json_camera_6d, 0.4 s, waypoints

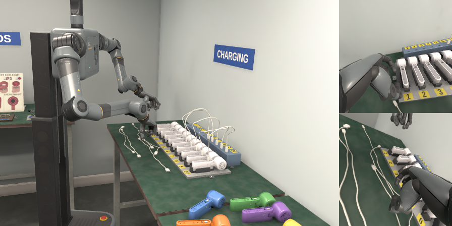R -123 140 1729, -5 97 25, 55 -18 81, 16, tips 17 24 107, 26 69 109, 6 44 75, -13 41 67. L -107 -12 1942, 18 98 -12, -84 9 -53, 16, tips 17 -24 108, 26 -68 109, 6 -44 75, -13 -40 67. Base. Camera 627, 5 -97 -25
{"right": {"position": [-0.123, 0.140, 1.729], "rotation": [-0.831, -0.176, 0.527, 0.554, -0.180, 0.813], "gripper": 0.016, "thumb": [0.017, 0.024, 0.107], "index": [0.026, 0.069, 0.109], "middle": [0.006, 0.044, 0.075], "ring": [-0.013, 0.041, 0.067]}, "left": {"position": [-0.107, -0.012, 1.942], "rotation": [0.511, -0.193, -0.837, -0.841, 0.089, -0.534], "gripper": 0.016, "thumb": [0.017, -0.024, 0.108], "index": [0.026, -0.068, 0.109], "middle": [0.006, -0.044, 0.075], "ring": [-0.013, -0.040, 0.067]}, "base": [0.000, 0.000, 0.000]}

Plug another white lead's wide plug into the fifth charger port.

{"right": {"position": [-0.123, 0.131, 1.727], "rotation": [-0.836, -0.179, 0.518, 0.546, -0.188, 0.816], "gripper": 0.017, "thumb": [0.017, 0.024, 0.107], "index": [0.026, 0.068, 0.108], "middle": [0.006, 0.044, 0.074], "ring": [-0.013, 0.041, 0.066]}, "left": {"position": [-0.107, -0.012, 1.942], "rotation": [0.512, -0.193, -0.837, -0.841, 0.088, -0.534], "gripper": 0.016, "thumb": [0.017, -0.024, 0.108], "index": [0.026, -0.068, 0.108], "middle": [0.006, -0.043, 0.074], "ring": [-0.013, -0.041, 0.066]}, "base": [0.000, 0.000, 0.000]}
